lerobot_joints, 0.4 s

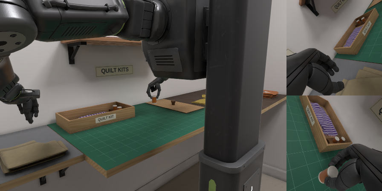R joints 87 71 -115 119 56 -33 29, 453 -240 118, -1 -1 -100, 83 56 -1, 21, tips 13 22 104, 20 54 105, 5 56 105, -9 35 47, -18 35 43. L joints 103 110 -128 116 119 -24 -55, 383 399 151, 25 -15 -96, -81 50 -29, 22, tips 13 -22 104, 18 -56 105, 3 -57 105, -10 -57 102, -24 -59 92. Torso joints 776. Base. Camera -329 532 336, 74 -65 -19, -66 -75 -2
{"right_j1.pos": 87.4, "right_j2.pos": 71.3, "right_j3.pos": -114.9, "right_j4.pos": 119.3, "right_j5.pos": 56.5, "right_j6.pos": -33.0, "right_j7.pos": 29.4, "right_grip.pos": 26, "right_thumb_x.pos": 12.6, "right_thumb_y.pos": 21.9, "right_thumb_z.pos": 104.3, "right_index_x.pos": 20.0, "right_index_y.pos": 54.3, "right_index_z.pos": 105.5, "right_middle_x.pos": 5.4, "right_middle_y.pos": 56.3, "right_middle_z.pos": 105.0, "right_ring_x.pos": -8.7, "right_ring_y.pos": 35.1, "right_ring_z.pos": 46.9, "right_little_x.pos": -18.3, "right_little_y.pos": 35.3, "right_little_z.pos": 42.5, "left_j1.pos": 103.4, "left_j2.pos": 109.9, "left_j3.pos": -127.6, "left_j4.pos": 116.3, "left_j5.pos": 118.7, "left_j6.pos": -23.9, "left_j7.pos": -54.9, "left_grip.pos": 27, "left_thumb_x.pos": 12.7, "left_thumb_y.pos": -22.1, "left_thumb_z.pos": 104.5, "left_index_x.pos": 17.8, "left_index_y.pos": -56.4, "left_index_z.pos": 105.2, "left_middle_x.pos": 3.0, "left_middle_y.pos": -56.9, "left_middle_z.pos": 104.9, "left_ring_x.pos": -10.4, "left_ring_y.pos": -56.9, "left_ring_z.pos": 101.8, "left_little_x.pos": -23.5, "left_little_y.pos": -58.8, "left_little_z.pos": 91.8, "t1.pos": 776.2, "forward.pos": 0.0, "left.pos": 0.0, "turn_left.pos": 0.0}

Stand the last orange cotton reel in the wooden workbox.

{"right_j1.pos": 85.1, "right_j2.pos": 52.9, "right_j3.pos": -110.3, "right_j4.pos": 107.3, "right_j5.pos": 55.6, "right_j6.pos": -35.6, "right_j7.pos": 38.6, "right_grip.pos": 7, "right_thumb_x.pos": 13.9, "right_thumb_y.pos": 36.8, "right_thumb_z.pos": 100.2, "right_index_x.pos": 19.4, "right_index_y.pos": 46.8, "right_index_z.pos": 102.9, "right_middle_x.pos": 5.1, "right_middle_y.pos": 49.3, "right_middle_z.pos": 102.4, "right_ring_x.pos": -8.9, "right_ring_y.pos": 35.3, "right_ring_z.pos": 46.7, "right_little_x.pos": -18.0, "right_little_y.pos": 35.3, "right_little_z.pos": 42.5, "left_j1.pos": 103.6, "left_j2.pos": 110.0, "left_j3.pos": -127.9, "left_j4.pos": 116.2, "left_j5.pos": 119.0, "left_j6.pos": -23.9, "left_j7.pos": -55.3, "left_grip.pos": 28, "left_thumb_x.pos": 12.6, "left_thumb_y.pos": -21.4, "left_thumb_z.pos": 104.3, "left_index_x.pos": 17.8, "left_index_y.pos": -56.4, "left_index_z.pos": 105.2, "left_middle_x.pos": 3.0, "left_middle_y.pos": -56.9, "left_middle_z.pos": 104.9, "left_ring_x.pos": -10.7, "left_ring_y.pos": -56.1, "left_ring_z.pos": 102.3, "left_little_x.pos": -23.5, "left_little_y.pos": -58.8, "left_little_z.pos": 91.8, "t1.pos": 777.1, "forward.pos": -0.2, "left.pos": -0.1, "turn_left.pos": 0.0}
